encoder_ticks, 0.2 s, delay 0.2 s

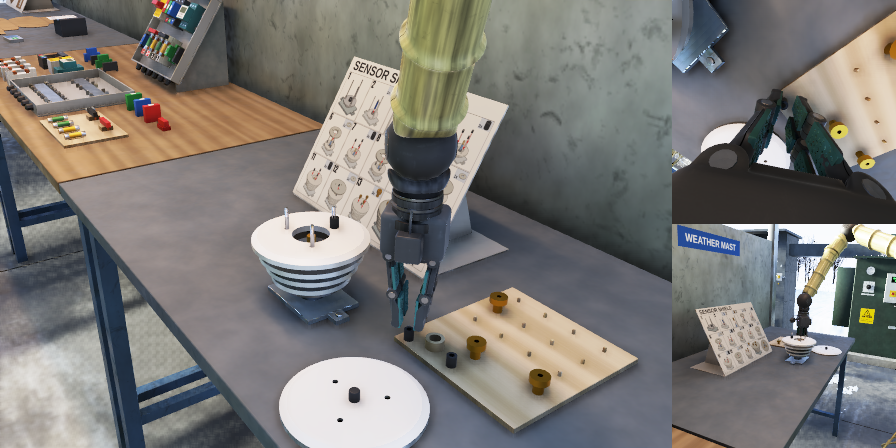R joints 131 52 2 110 -77 -33 20, 587 -516 58, 0 0 -100, 21 -98 0, 17. Torso joints 776. Camera -136 -812 555, 78 45 -43, 49 -87 0
3536,2635,2067,3304,1169,1673,2275,17,776

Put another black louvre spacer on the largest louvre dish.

3521,2631,2069,3299,1166,1684,2280,17,776
